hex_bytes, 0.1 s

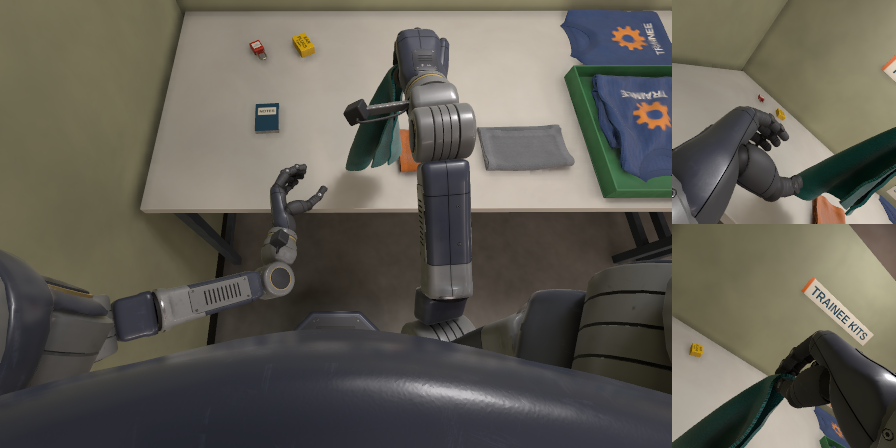R 111 438 460, 0 82 58, -1 -58 82, 0, tips 16 44 123, 19 58 126, 4 57 125, -12 51 122, -27 53 109. L -54 644 353, 70 18 69, 69 8 -72, 50, tips 15 -14 124, 21 -79 125, 4 -79 125, -13 -79 122, -28 -82 110. Base. Head 0 69. Camera 855, 0 93 36, 100 0 0

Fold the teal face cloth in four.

800800800800800800FFF8008008008008008008008008008008008008008008008008008008008008007A2800800800800800800800800800800800800800800800800800800800800
